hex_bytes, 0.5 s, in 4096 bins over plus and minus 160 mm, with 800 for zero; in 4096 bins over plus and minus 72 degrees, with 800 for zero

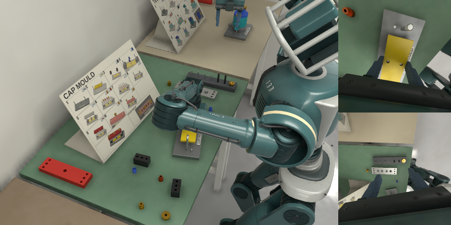R 248 745 1362, 0 100 0, 99 0 -15, 70. L 87 991 990, 0 100 1, 99 0 -16, 56. Base. Camera 1046, 0 68 74, 100 -1 0

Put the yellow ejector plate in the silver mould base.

8008008008008008005DE8007FF8E5800800800956800800800
